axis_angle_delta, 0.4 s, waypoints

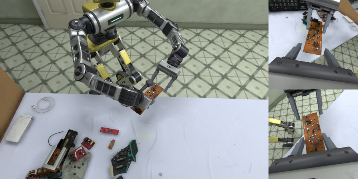R 571 -199 124, -8 64 -77, 99 13 0, 61. L 559 -99 121, 10 -83 -55, -99 -12 0, 79. Camera 857 -557 811, -43 41 -81, 68 73 1

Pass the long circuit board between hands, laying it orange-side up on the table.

right position: 0.0 0.0 0.0; gripper: 5.1
left position: -0.1 -0.1 0.0; gripper: 3.9
